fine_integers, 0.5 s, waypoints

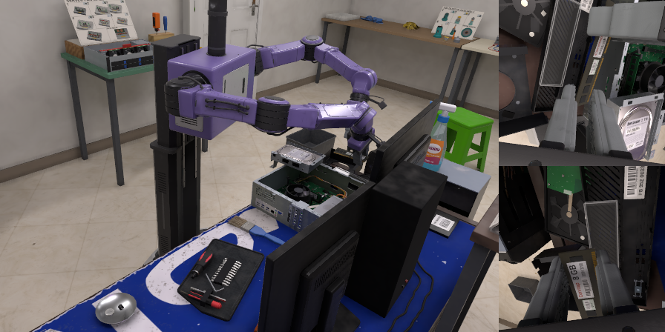R 584 107 890, 9 44 -90, -30 -85 -44, 30. L 522 173 934, 2 -46 -89, -30 -85 44, 16. Base. Camera 706 -1216 1532, -33 81 -49, 91 42 7
58448,10750,89028,-26450,4353,-239,3026,52239,17339,93373,26362,-4008,1217,1600,0,0,0

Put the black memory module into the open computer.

57143,8458,93609,-22511,2594,929,2768,54502,14367,98255,23400,-3612,-1448,1600,-2,0,-4
